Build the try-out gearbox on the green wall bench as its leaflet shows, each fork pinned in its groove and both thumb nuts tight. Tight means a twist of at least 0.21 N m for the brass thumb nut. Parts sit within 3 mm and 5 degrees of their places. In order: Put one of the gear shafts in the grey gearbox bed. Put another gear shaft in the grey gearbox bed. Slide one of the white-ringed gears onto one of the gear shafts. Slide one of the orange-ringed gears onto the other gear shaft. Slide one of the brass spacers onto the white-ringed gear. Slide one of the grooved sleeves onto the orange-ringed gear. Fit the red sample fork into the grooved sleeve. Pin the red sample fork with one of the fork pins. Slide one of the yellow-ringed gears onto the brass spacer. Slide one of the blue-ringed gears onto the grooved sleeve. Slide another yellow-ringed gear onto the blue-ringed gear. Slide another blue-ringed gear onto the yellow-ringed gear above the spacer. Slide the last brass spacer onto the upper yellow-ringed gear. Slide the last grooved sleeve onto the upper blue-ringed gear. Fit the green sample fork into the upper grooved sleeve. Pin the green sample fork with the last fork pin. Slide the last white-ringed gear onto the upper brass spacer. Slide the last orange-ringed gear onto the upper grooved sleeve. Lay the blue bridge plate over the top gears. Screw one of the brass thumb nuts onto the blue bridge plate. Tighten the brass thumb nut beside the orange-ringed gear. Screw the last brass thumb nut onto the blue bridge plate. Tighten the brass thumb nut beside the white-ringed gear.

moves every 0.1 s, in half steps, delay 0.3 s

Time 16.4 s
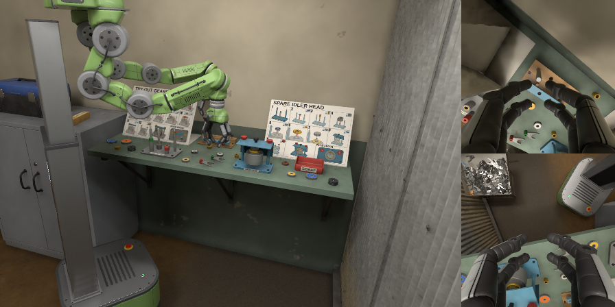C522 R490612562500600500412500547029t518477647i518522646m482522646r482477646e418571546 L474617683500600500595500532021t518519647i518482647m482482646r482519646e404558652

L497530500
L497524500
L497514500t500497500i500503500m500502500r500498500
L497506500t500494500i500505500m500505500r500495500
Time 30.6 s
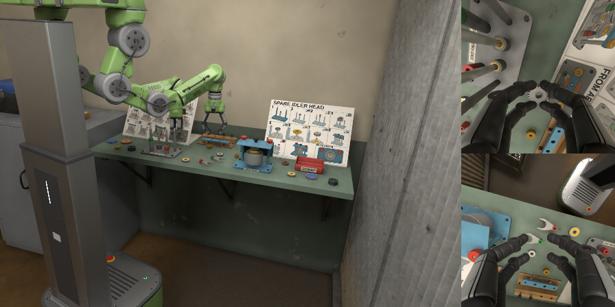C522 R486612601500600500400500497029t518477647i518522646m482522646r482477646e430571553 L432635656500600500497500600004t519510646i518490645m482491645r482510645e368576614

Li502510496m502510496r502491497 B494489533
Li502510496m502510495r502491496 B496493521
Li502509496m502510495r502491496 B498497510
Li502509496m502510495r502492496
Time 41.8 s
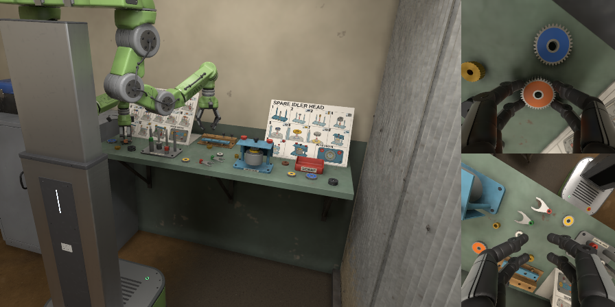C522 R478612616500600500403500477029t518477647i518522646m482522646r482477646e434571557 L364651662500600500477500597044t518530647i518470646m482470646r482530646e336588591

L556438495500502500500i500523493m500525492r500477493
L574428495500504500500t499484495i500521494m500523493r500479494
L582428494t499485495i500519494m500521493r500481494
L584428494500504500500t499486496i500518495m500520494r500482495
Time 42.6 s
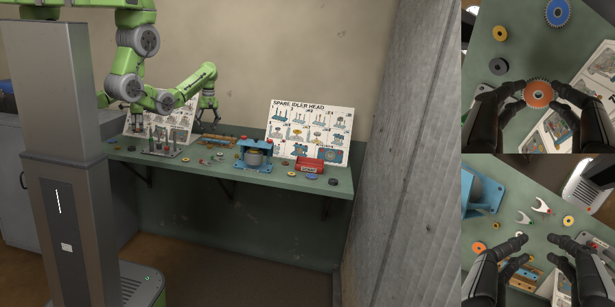C522 R478612616500600500403500477029t518477647i518522646m482522646r482477646e434571557 L387630661500600500480500598038t519528646i518473646m482473646r482527646e346580598

L583454456500504500500
L584458448
L582466440498502498500
L581470436498502498500
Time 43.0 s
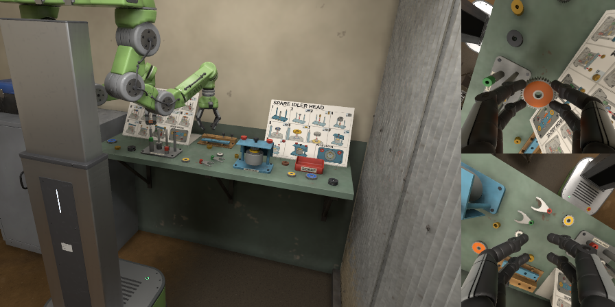C522 R478612616500600500403500477029t518477647i518522646m482522646r482477646e434571557 L403619656500600500482500598038t519528646i518473646m482473646r482527646e354574599

L577478436500504498500
L562496446
L544516461500502498500
L521522477
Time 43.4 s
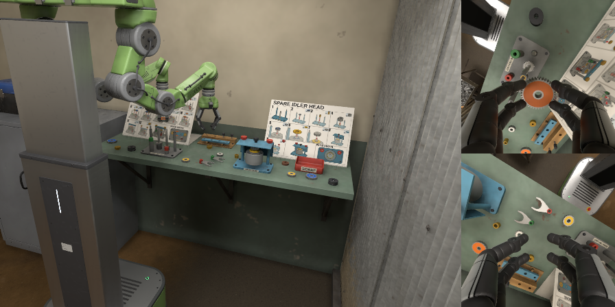C522 R478612616500600500403500477029t518477647i518522646m482522646r482477646e434571557 L424611642500600500484500599038t519528646i518473646m482473646r482527646e366569597

L505518493
L498510500
L496504500
hold
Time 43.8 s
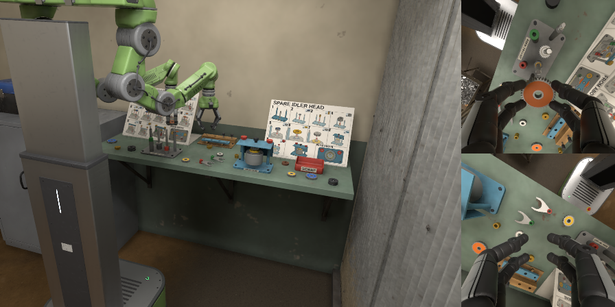C522 R479612616500600500403500477029t518477647i518522646m482522646r482477646e434571557 L433614635500600500485500599038t519528646i518473646m482473646r482527646e369570595

hold
L498498498
hold
Lm500519494
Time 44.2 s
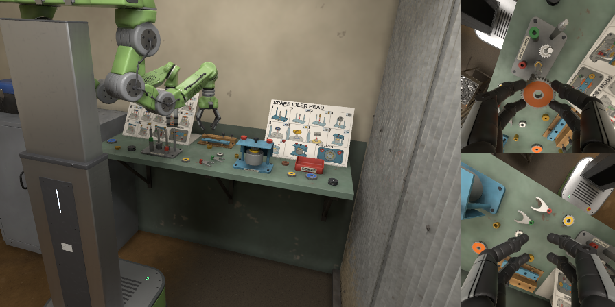C522 R478612616500600500403500477029t518477647i518522646m482522646r482477646e434571557 L433616635500600500485500599038t519528646i518473646m482473646r482527646e369571595

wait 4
L496496496
hold
hold
hold
L488498497
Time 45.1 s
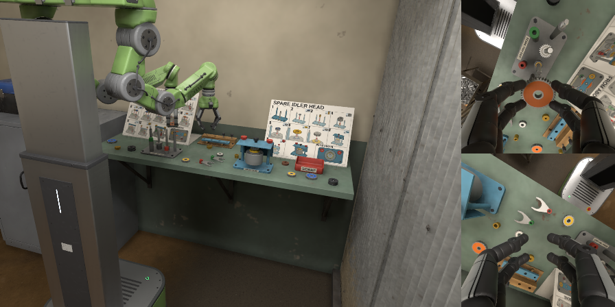C522 R478612616500600500403500477029t518477647i518522646m482522646r482477646e434571557 L433616635500600500485500599038t519528646i518473646m482473646r482527646e368571595

L475498497
L469498496
L469500494
L475504495
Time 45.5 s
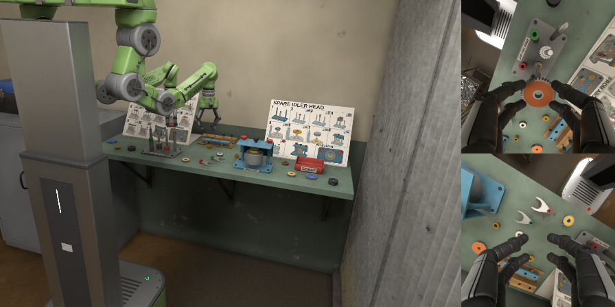C522 R479612616500600500403500477029t518477647i518522646m482522646r482477646e434571557 L430616635501600500485500599038t519528646i518473646m482473646r482527646e367572594

L483508496
L490512497
L494514499
L498512498
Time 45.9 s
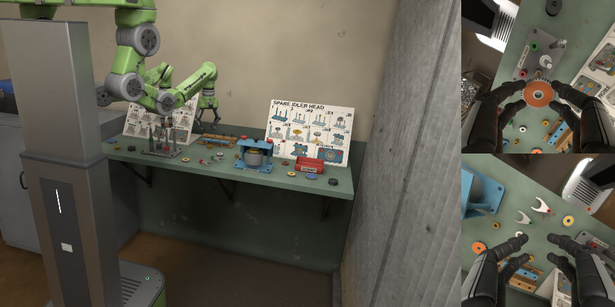C522 R478612616500600500403500477029t518477647i518522646m482522646r482477646e434571557 L425617634501600500485500599038t519528646i518473646m482473646r482527646e363574593

L498510498
L498510498500500500500
L498510498
hold
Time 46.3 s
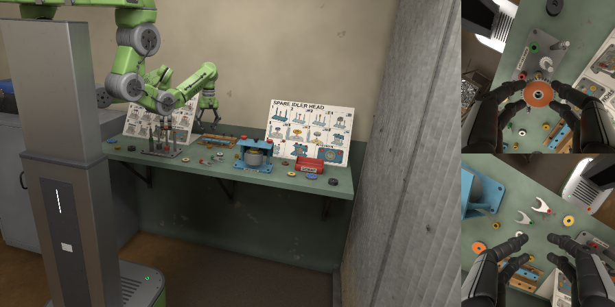C522 R479612616500600500403500477029t518477647i518522646m482522646r482477646e434571557 L425620634500600500485500599038t519528646i518473646m482473646r482527646e362575592

hold
hold
L496510500
L496526500
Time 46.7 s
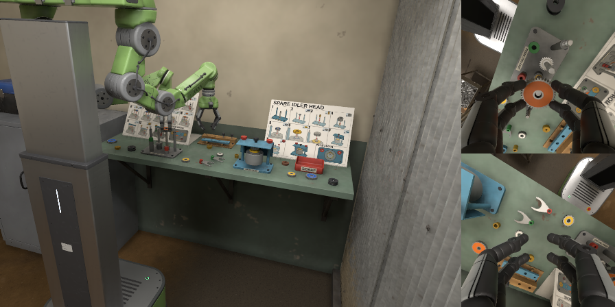C522 R478612616500600500403500477029t518477647i518522646m482522646r482477646e434571557 L425622634500600500485500599038t519528646i518473646m482473646r482527646e362576592

L498538498
L498548498
L498552498
L498550498
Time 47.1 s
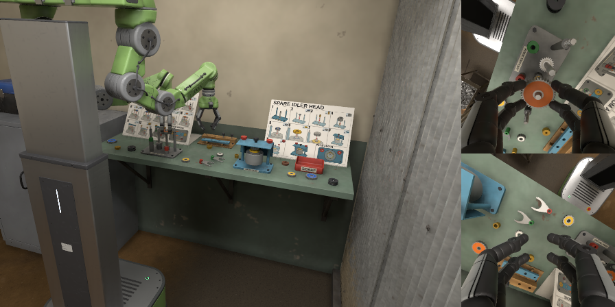C522 R478612616500600500403500477029t518477647i518522646m482522646r482477646e434571557 L425626634500600500485500599038t519528646i518473646m482473646r482527646e362577592

L496544498
L496534498
L498522498
L498514498t500490497i500512497m500515496r500488497
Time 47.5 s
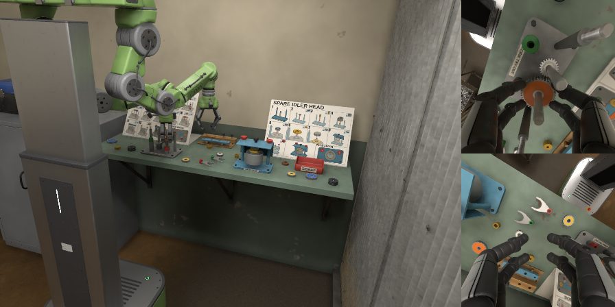C522 R478612616500600500403500477029t518477647i518522646m482522646r482477646e434571557 L425639634500600500485500599038t519528646i518473646m482473646r482527646e361581592

Lt500497499i500504499m500505499r500496499
Lt500501500i500499500m500499500r500501500
Lt500501500i500499500m500499500r500501500
Lt500502500i500498500m500498500r500501500
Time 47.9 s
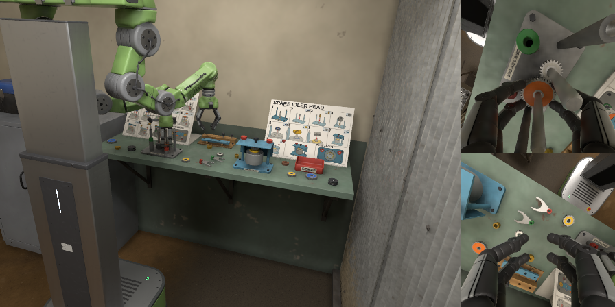C522 R478612616500600500403500477029t518477647i518522646m482522646r482477646e434571557 L425642634500600500485500599039t519528646i518473646m482473646r482527646e361582592

Lt500502500i500498500m500498500r500502500
Lt500504500i500496500m500496500r500504500
Lt500503500r500504500
hold
hold
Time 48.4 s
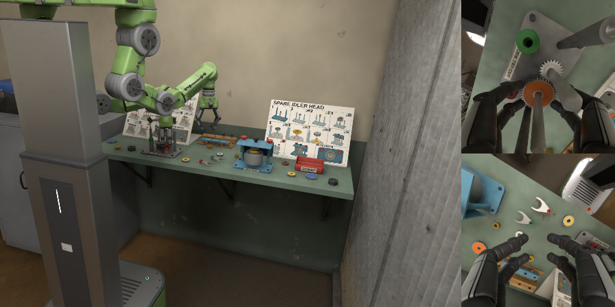C522 R478612616500600500403500477029t518477647i518522646m482522646r482477646e434571557 L425642634500600500485500599045t519531646i518470646m482470646r482530646e361582591

Lt499501500i500499500m500499500
L498500498
hold
Li500499501r500501501
hold
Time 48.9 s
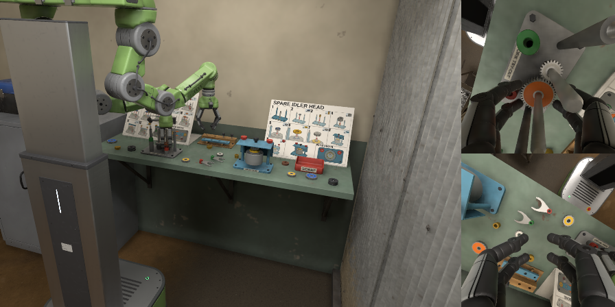C522 R478612616500600500403500477029t518477647i518522646m482522646r482477646e434571557 L425642634500600500485500599051t518534646i518467646m482467646r482533646e360582591

R500498500 L498496498
R508502503500506500500 L498482498
R521508510500512500500 L498466498
R541518519500522500500 L498442500
R558524527500530500500 L498424500
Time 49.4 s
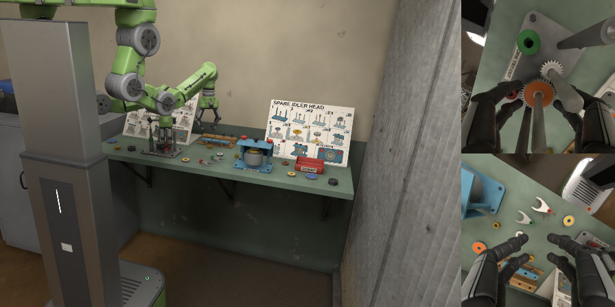C522 R479612616500600500403500477029t518477647i518522646m482522646r482477646e434571557 L425642634500600500485500599052t518534646i518466647m482467646r482534647e360582591

R566528532502534498500 L498416500
R570528532502538498500 L496414500i500501499r500499499
R570528532502538498500 L476428503t500496500i500506499m500506500r500494499
R570528532502536498500 L451444508t500499500i500501500m500501500r500499500
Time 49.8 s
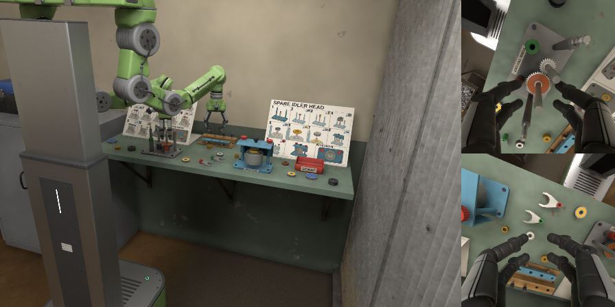C522 R491618622499600499400499499029t518477647i518523646m482523646r482477646e443573566 L425626634501600500485500599052t518534646i518466647m482466646r482534647e361578592

R564526527502534498500 L423468513t500497500i500505500m500505500r500495500
R555522520504532498500 L404486519t500501500i500498500m500498500r500502500
R541520507504526498500 L396494520i500498500r500502500
R530518494502518498500 L394496521
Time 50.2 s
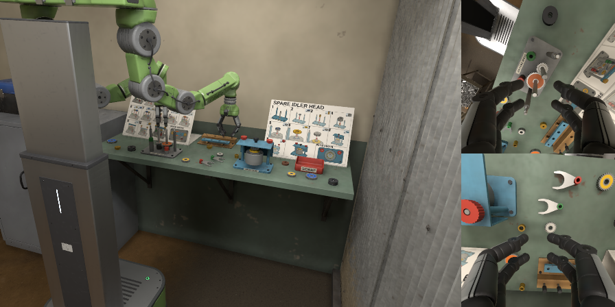C522 R507625629499600499403499526029t518477647i518523646m482523646r482477646e454572575 L416614636501600500485500599047t518532646i518469646m482469646r482531646e356575591

R523522487502516498500 L393496519
R519530488502514498500 L396496520
R513546490502510498500 L396496520
R505556493 L396498520
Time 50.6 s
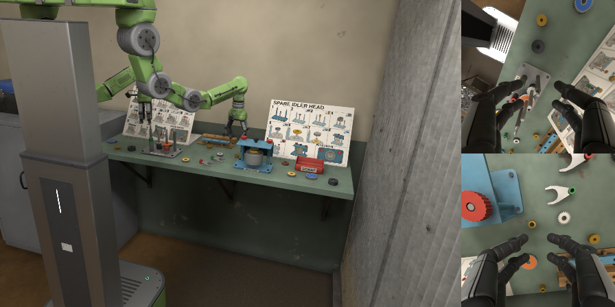C522 R515630629499600500409499541029t518477647i518523646m482523646r482477646e459572576 L394613641501600500485500599049t518533646i518467646m482468646r482533646e343575587

R500544498 L394498523
R498524500 L394496523
R496510498 L394496521
R496504498 L393496519
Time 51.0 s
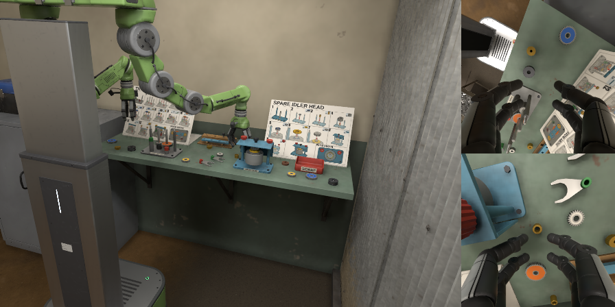C522 R517639628499600500411500545029t518477647i518523646m482523646r482477646e460574576 L374612645501600500485500599049t518533646i518467646m482468646r482533646e336575583

L395496518
R498500498 L396496520
L396498522
L400498520
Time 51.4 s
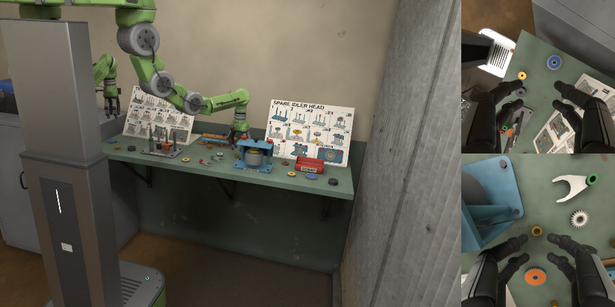C522 R517642628500600500411500545029t518477647i518523646m482523646r482477646e460575576 L349611651501600500485500599049t518533646i518467646m482468646r482533646e330572580

L411496517
L427498513
L453506508
L476512503
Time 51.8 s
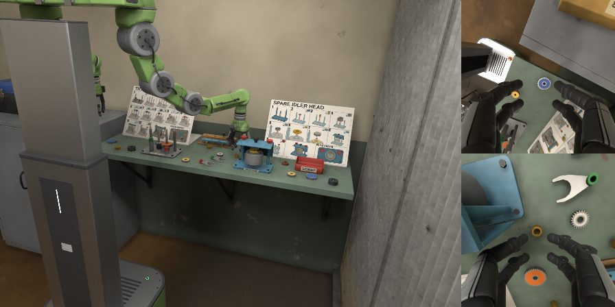C522 R517642628500600500411500545029t518477647i518523646m482523646r482477646e460575576 L331610655501600500485501599049t518533646i518467646m482468646r482533646e328571581

L492508501
L498502498
hold
hold
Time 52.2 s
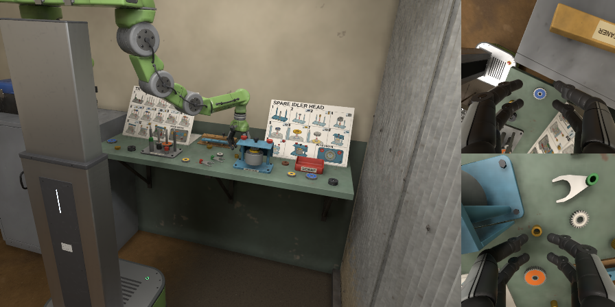C522 R517642628500600500411500545029t518477647i518523646m482523646r482477646e460575576 L322612657501600500485500599049t518533646i518467646m482468646r482533646e326571583

R500508498
R500518496
R500526496
R500530498
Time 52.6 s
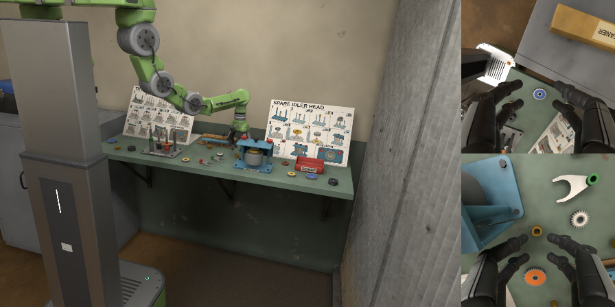C522 R517642628500600500411500545029t518477647i518523646m482523646r482477646e460575576 L322612657500600500485500599049t518533646i518467646m482468646r482533646e326571583

R498524498
R498512498t500503500i500498500m500498500r500502500
R498504498t500505500i500495500m500495500r500505500
R498502498t500505500
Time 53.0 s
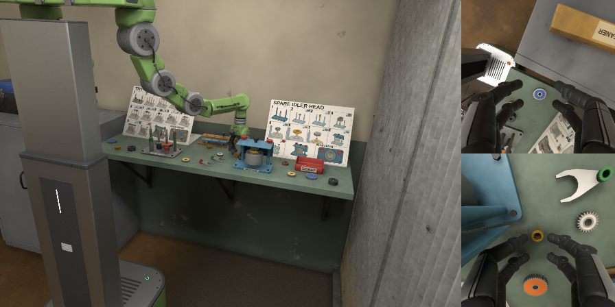C522 R517649628500600500411500545029t518477647i518523646m482523646r482477646e461575576 L322612657500600500485500599049t518533646i518467646m482468646r482533646e326571583

Rt500505500i500495500m500495500r500505500
Rt500505500i500495500m500495500r500505500
Rr500505500
Rt500504498i500495498m500496498r500504498
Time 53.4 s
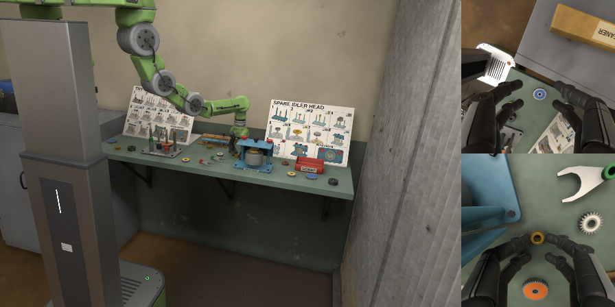C522 R517650628500600500411500545021t518482647i518519646m482519646r482481646e461575576 L322612657500600500485500599049t518533646i518467646m482468646r482533646e326571583

Rt500507496i500488495m500491496r500509496
Rt500510495i500484493m500487494r500512494
Rt500511496
Rt500511496i500484494m500492497r500507497
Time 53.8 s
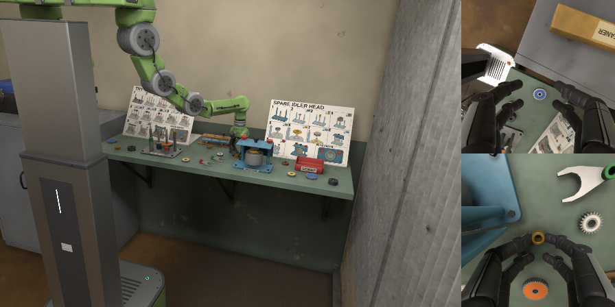C522 R517650628500600500411500545016t518484646i518517646m482512645r482488645e460576576 L322612657500600500485500599049t518533646i518467646m482468646r482533646e326571583

R498496498
R498486498t500511496
R496470500
R483452512
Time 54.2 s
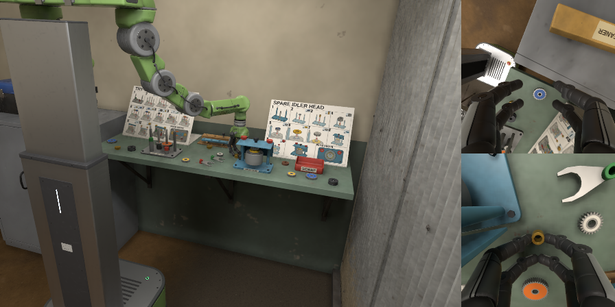C522 R517650628500600500411500545015t518485646i518516646m482506642r482493642e460576576 L322612657500600500485500599049t518533646i518467646m482468646r482533646e326571583

R467442524500502500500
R444446541498506500500
R426456553498508502500
R413462549500508502500
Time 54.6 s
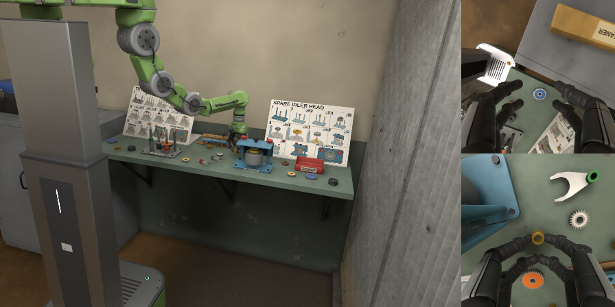C522 R515643630500600501411500545015t518485646i518516646m482506642r482493642e459575576 L322612657500600500485500599049t518533646i518467646m482468646r482533646e326571583

R406464535500508500500
R402468520500508500500
R398470506500506502500
R397472500500506502500
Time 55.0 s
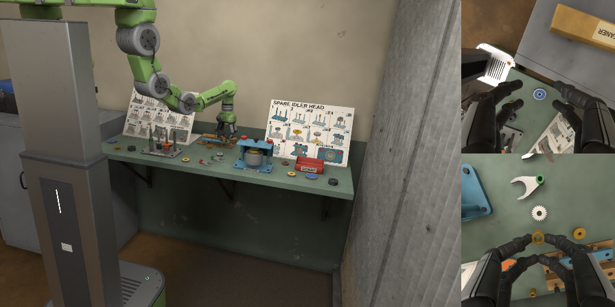C522 R496633641501600500414501551015t518485646i518516646m482506642r482493642e450576579 L322612657500600500485500599049t518533646i518467646m482468646r482533646e326571583

R397472498498508502500
R395472498498508502500
R397472500498508502500
R397474500498508502500
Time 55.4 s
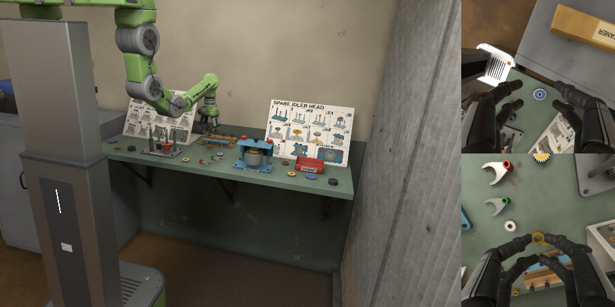C522 R476627642501600501416500555015t518485646i518516646m482506642r482493642e441579575 L322612657500600500485500599049t518533646i518467646m482468646r482533646e326571583

R397474498500506502500
R397474498500506502500
R397472498498508502500
R399472498498508502500
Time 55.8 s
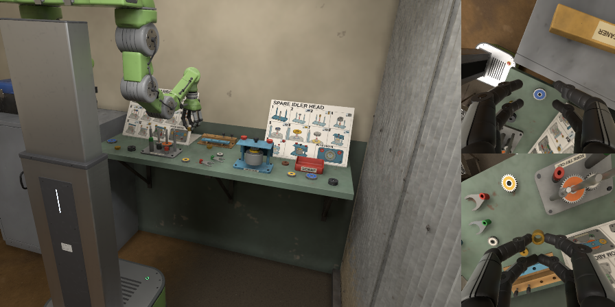C522 R454621642501600500420500560015t518485646i518516646m482506642r482493642e432580572 L322612657500600500485500599049t518533646i518467646m482468646r482533646e326571583

R399474498500508502500
R413478498500506502500
R429484498498504500500
R460498499
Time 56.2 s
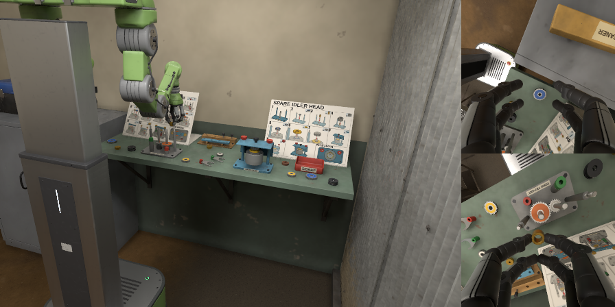C522 R432615642501600500423500564015t518485646i518516646m482506642r482493642e425579570 L322612657500600500485500599049t518533646i518467646m482468646r482533646e326571583

R484510498500502502500
R498510498
R502506498
hold
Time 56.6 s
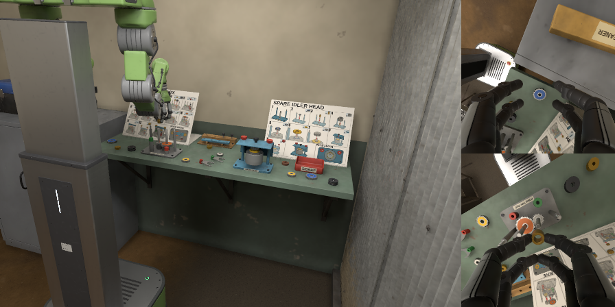C522 R419614643501600500425501566015t518485646i518516646m482506642r482493642e421578570 L322612657500600500485500599049t518533646i518467646m482468646r482533646e326571583

hold
hold
hold
hold
hold
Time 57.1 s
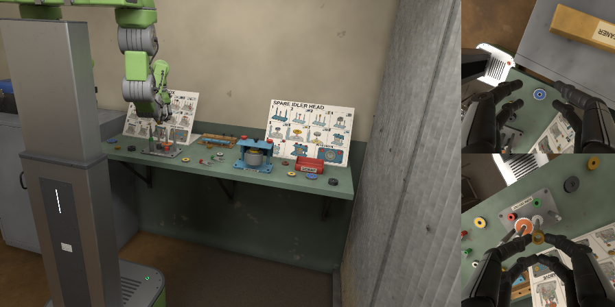C522 R419615643500600500425500567015t518485646i518516646m482506642r482493642e421579570 L322612657500600500485500599049t518533646i518467646m482468646r482533646e326571583

R502500498
hold
R502498498
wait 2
R497500494
R497500490
R497502490498500500500
R497508490e500498496
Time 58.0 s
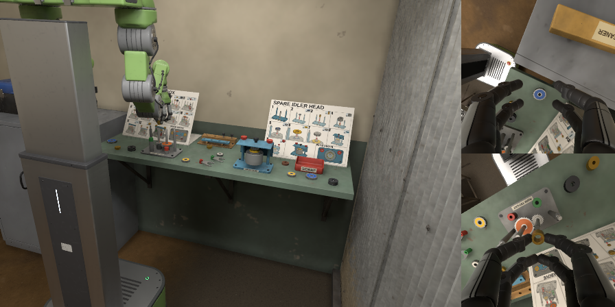C522 R419615643500600500425500567015t518485646i518516646m482506642r482493642e421579570 L322612657500600500485500599049t518533646i518467646m482468646r482533646e326571583

R497512492e499500494
R498514496e500504496
R500514498e500504498
R502512498e500502498
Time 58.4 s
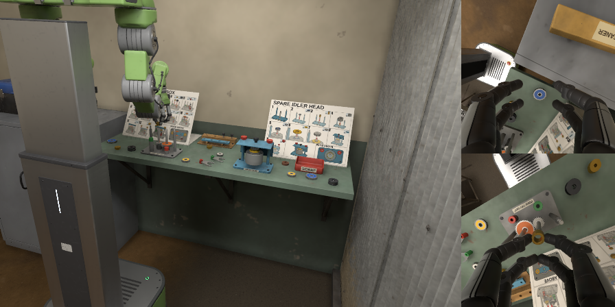C522 R418617641500600499425501566015t518485646i518516646m482506642r482493642e420579569 L322612657500600500485500599049t518533646i518467646m482468646r482533646e326571583

R502512498e500504498
R500512498e500504498
hold
hold
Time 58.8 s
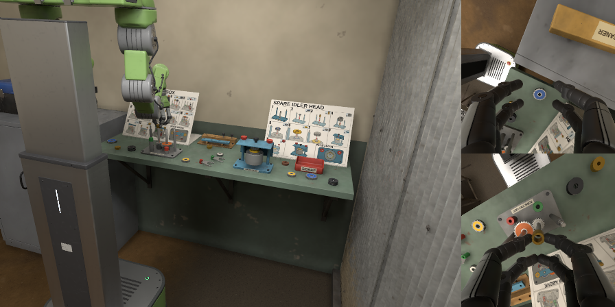C522 R418620641500600499425501567015t518485646i518516646m482506642r482493642e421580568 L322612657500600500485500599049t518533646i518467646m482468646r482533646e326571583

hold
R500516498
R502534498
R502548498
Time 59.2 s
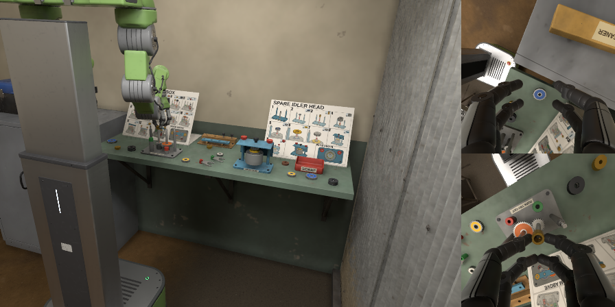C522 R418621641500600499425501567015t518485646i518516646m482506642r482493642e421580568 L322612657500600500485500599049t518533646i518467646m482468646r482533646e326571583

R502554498
R500554498
R500546498
R500532498
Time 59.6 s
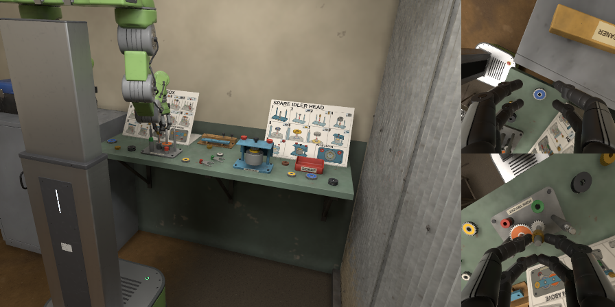C522 R418629641500600499425501566015t518485646i518516646m482506642r482493642e421583567 L322612657500600500485500599049t518533646i518467646m482468646r482533646e326571583

R502518496t500508497i500488496m500496499r500504499
R502508496t500503499i500496499m500499500r500501500
Rt500499500i500501500m500501500r500499500
Rt500499500i500501500
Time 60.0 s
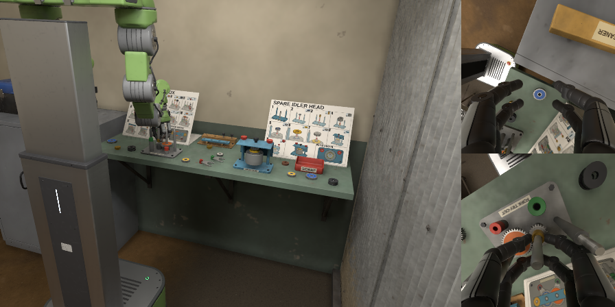C522 R418638641500600499425501566015t518485646i518516646m482506642r482493642e421587566 L322612657500600500485500599049t518533646i518467646m482468646r482533646e326571583

Rt500498500i500502500m500502500r500498500
Rt500497500i500502500m500503500r500497500
Rt500496500i500504500m500504500r500496500
R500498498m500504500r500496500
Ri500501500m500508502r500493502
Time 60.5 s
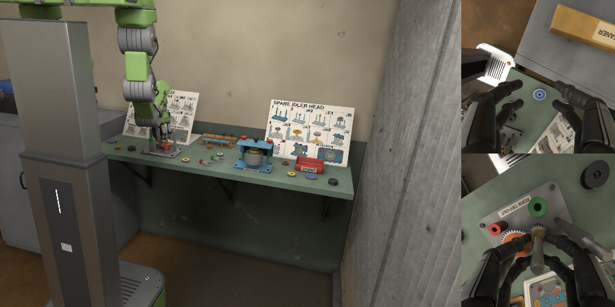C522 R418639641500600499425501567020t518483647i518519647m482507643r482491643e421587565 L322612657500600500485500599049t518533646i518467646m482468646r482533646e326571583

Rt500499500m500509503r500492503
Rm500508503r500493503
Ri500501500m500506502r500495502
Ri500501500r500497501
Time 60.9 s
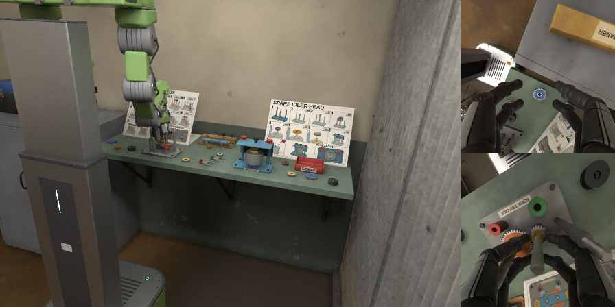C522 R418639641500600499425501567026t518479647i518521647m482515644r482484644e421587565 L322612657500600500485500599049t518533646i518467646m482468646r482533646e326571583

hold
hold
R500482498m500501500
R500464498
R500440498
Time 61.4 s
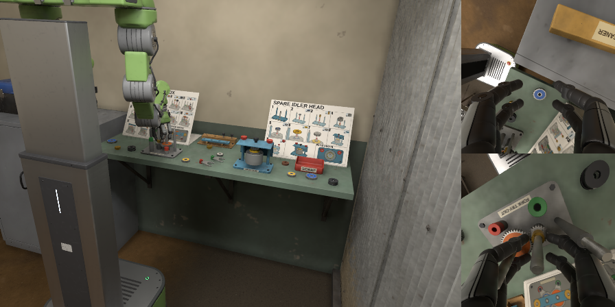C522 R418639641500600499425501567027t518479647i518522647m482520646r482479646e421587565 L322612657500600500485500599049t518533646i518467646m482468646r482533646e326571583

R500422498t500497500i500502500m500503500r500496500
R498412498t500493500i500506500m500507500r500493500
R492416497500496500500i500506500
R469444496500484500500
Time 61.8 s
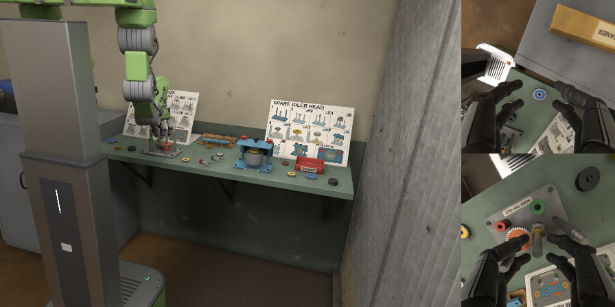C522 R418632641500600499425500567027t518479647i518522647m482521646r482479646e421585566 L322612657500600500485500599049t518533646i518467646m482468646r482533646e326571583

R443474491498472500500r500498500
R428492488498466500500
R422496489500464500500
R420500489500462500500
